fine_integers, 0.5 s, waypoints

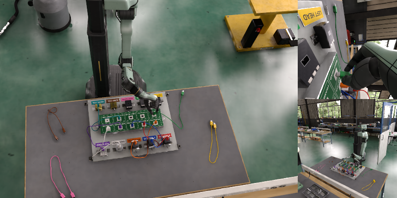R 267 -570 873, 23 -71 -67, 97 14 19, 1, tips 17 45 149, 21 76 150, 9 54 76, -14 51 68. Base. Camera 50 -1500 2754, 9 48 -87, 100 -4 8
26654,-56958,87322,16101,17182,-5050,109,1698,4464,14856,2125,7598,14998,855,5367,7551,-1374,5132,6802,0,0,0

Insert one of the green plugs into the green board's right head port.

26744,-56744,87153,16104,17183,-5049,0,2065,6068,14252,2364,5932,14495,852,5370,7542,-1370,5100,6880,1,0,1
